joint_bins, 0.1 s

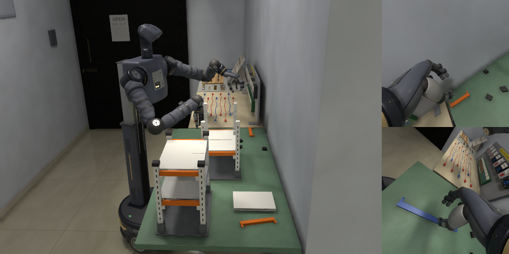R joints 43 25 -58 109 75 -80 -39, 378 15 120, -1 0 -100, -29 96 0, 40, tips 15 20 124, 24 74 125, 7 74 125, -10 40 66, -21 39 60. L joints 51 52 -40 124 35 -84 63, 567 230 315, 31 -12 -94, -94 -19 -29, 40, tips 15 -20 124, 23 -74 125, 6 -74 125, -10 -40 66, -22 -39 60. Torso joints 770. Base. Camera 1240 -1860 903, -41 84 -36, 90 42 -4

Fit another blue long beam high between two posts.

124 127 125 119 126 133 116 105 128 128 128 128 128 128 128 128 128 128 128 128 128 128 128 128 128 128 128 128 128 128 105 128 128 128 128 128 128 128 128 128 128 128 128 128 128 128 128 128 128 128
